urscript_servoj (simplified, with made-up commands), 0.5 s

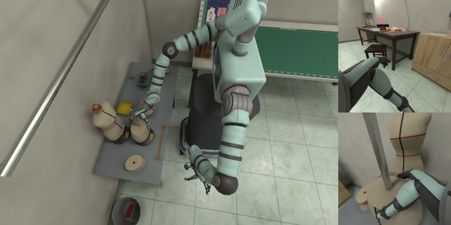R joints 89 0 -126 58 -15 -24 -141, 506 197 192, -7 78 -62, 100 7 -4, 81, tips 14 -12 102, 18 94 101, 4 97 101. L joints 13 75 -75 114 72 -126 -81, 147 531 115, 34 64 -69, 89 -46 0, 81, tips 13 29 91, 18 -107 93, 4 -108 93. Torso joints 329. Base. Camera 271 584 1134, 5 -46 -89, -100 -6 -2
right: servoj([1.5517, -0.0044, -2.2006, 1.0160, -0.2541, -0.4250, -2.4664])
right: rq_move(0)
right: set_thumb([0.014, -0.012, 0.102])
right: set_index([0.018, 0.094, 0.101])
right: set_middle([0.004, 0.097, 0.101])
left: servoj([0.2234, 1.3176, -1.3130, 1.9860, 1.2653, -2.1964, -1.4174])
left: rq_move(0)
left: set_thumb([0.013, 0.029, 0.091])
left: set_index([0.018, -0.107, 0.093])
left: set_middle([0.004, -0.108, 0.093])
set_torso([0.329])
set_base([0.000, 0.000, 0.0000])

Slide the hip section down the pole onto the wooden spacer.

right: servoj([1.5663, 0.0206, -2.1988, 1.0581, -0.2495, -0.4398, -2.4639])
right: set_thumb([0.013, -0.020, 0.097])
right: set_index([0.018, 0.103, 0.096])
right: set_middle([0.004, 0.104, 0.096])
left: servoj([0.4401, 1.1797, -1.2208, 1.7878, 1.7812, -2.3063, -1.3374])
left: set_thumb([0.013, 0.024, 0.095])
left: set_index([0.018, -0.102, 0.096])
left: set_middle([0.004, -0.103, 0.096])
